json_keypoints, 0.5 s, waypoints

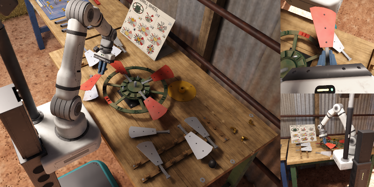R 350 259 136, -40 -20 -90, -46 89 1, 11. Base. Camera -102 -830 1202, 38 57 -73, 84 -53 2
{"arm": {"points": [397.7, 283.3, 243.5, 357.3, 245.2, 136.0, 342.7, 273.0, 136.2]}, "base": [0.0, 0.0, 0.000]}

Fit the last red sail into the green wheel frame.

{"arm": {"points": [439.9, 134.4, 243.3, 387.2, 119.4, 136.1, 385.6, 139.8, 136.0]}}
